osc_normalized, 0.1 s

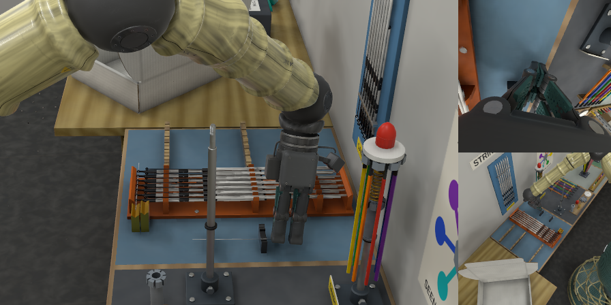R 754 -102 34, -12 -33 -94, -6 -94 34, 0. Camera 516 -1053 820, 12 83 -54, 99 -12 3

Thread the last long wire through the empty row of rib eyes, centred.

[-0.010, 0.011, 0.078, 0.000, 0.000, 0.000, 1.00]
